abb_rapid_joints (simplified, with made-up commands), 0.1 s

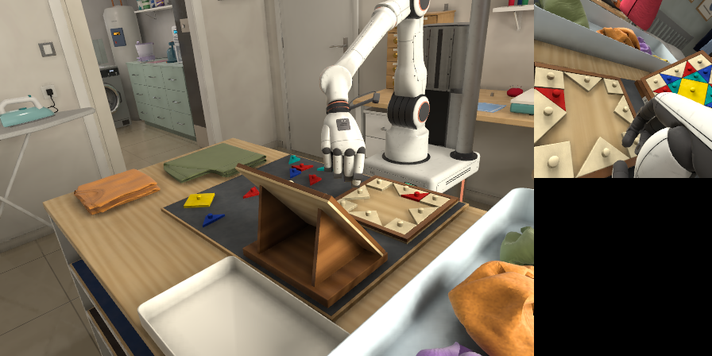R joints -3 -3 125 32 47 -90, 519 138 54, 0 0 -100, 63 77 0, 12, tips 24 43 155, 25 91 157, 8 62 104, -14 57 94, -31 56 84. Torso joints 372. Base. Camera 1250 775 510, -53 -75 -40, -79 61 -10
MoveAbsJ [-2.9,-2.9,124.6,31.8,46.8,-90.0], v10, fine, tool0;
g_MoveTo 11.7;
Set_thumb [24.1,43.4,154.6];
Set_index [24.6,90.7,156.8];
Set_middle [8.5,62.1,104.3];
Set_ring [-14.3,57.2,93.7];
Set_little [-30.6,55.5,84.1];
Set_torso [371.6];
Set_base [0.0,0.0,0.0];

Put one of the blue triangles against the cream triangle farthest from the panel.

MoveAbsJ [3.1,2.1,118.4,29.0,55.9,-100.6], v300, fine, tool0;
g_MoveTo 10.8;
Set_thumb [24.0,43.5,154.6];
Set_index [24.5,89.7,156.6];
Set_middle [8.6,61.5,105.3];
Set_ring [-14.2,57.6,93.3];
Set_little [-29.5,55.2,84.5];
Set_base [0.0,-0.1,0.0];
